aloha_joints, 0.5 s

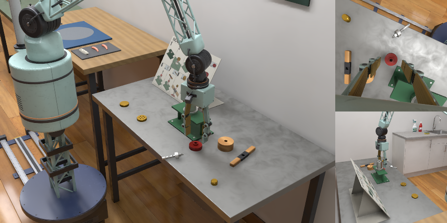R joints 60 54 102 0 24 -74, 422 -682 73, 0 0 -100, -25 97 0, 83. Torso joints 233. Camera -496 -1828 1030, 48 72 -50, 83 -56 -1
[1.048, 0.949, 1.773, -0.006, 0.420, -1.300, 0.47, 0.233]

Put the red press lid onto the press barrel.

[1.049, 1.005, 1.761, -0.007, 0.375, -1.300, 0.47, 0.232]
